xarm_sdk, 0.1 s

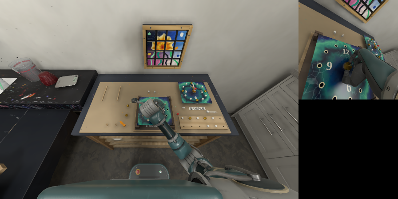R 471 -39 856, 1 0 -100, 89 -46 1, 17, tips 18 25 107, 17 69 108, 6 45 62, -10 43 56, -22 42 51. Base. Head 0 54. Camera 126 -1 1455, 59 0 -81, 0 -100 0
arm.set_servo_cartesian([470.6, -38.7, 855.7, 179.4, 0.0, 62.4])
arm.set_gripper_position(152)
arm.move_thumb(17.9, 24.7, 107.3)
arm.move_index(17.5, 68.8, 108.2)
arm.move_middle(6.3, 44.9, 62.3)
arm.move_ring(-10.0, 43.3, 55.5)
arm.move_little(-21.8, 42.0, 51.0)
base.move(0.0, 0.0, 0.0)
head.move(-0.1, 53.9)

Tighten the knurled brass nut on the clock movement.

arm.set_servo_cartesian([471.9, -39.3, 857.4, 179.5, 0.1, 92.0])
arm.set_gripper_position(168)
arm.move_thumb(17.9, 23.6, 107.1)
arm.move_index(17.5, 70.4, 107.2)
arm.move_middle(6.3, 44.9, 62.2)
arm.move_ring(-10.3, 42.7, 55.7)
arm.move_little(-21.4, 41.8, 51.3)
base.move(0.0, 0.1, 0.0)
